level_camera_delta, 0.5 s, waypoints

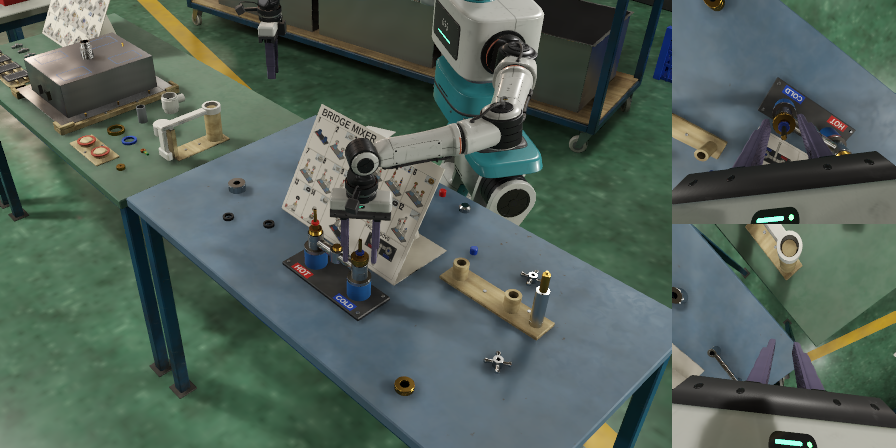R -193 969 2027, 0 100 0, 11 0 99, 32. L 51 1044 1252, 0 100 0, -99 0 10, 51. Base. Camera 1168, 0 61 79, 100 0 0

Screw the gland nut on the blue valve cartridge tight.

R500500500 L500500500500441500480 B500500500
